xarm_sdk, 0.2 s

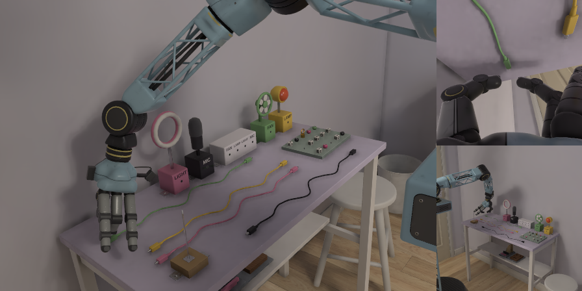R 865 216 47, 8 35 -93, -93 36 6, 28, tips 0 -27 158, 30 125 157, 0 24 160, -30 125 157. Camera 45 647 625, 63 -66 -40, -75 -66 -9
arm.set_servo_cartesian([864.7, 215.6, 46.9, 176.5, 20.9, -112.4])
arm.set_gripper_position(156)
arm.move_thumb(0.0, -26.9, 157.8)
arm.move_index(30.3, 125.0, 156.8)
arm.move_middle(0.0, 24.2, 160.1)
arm.move_ring(-30.3, 125.0, 156.8)

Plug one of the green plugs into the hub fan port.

arm.set_servo_cartesian([864.2, 210.0, 35.6, 176.5, 20.9, -111.4])
arm.move_thumb(0.0, -26.8, 157.9)
arm.move_index(30.3, 124.9, 156.9)
arm.move_middle(0.0, 24.5, 160.2)
arm.move_ring(-30.3, 124.9, 156.9)
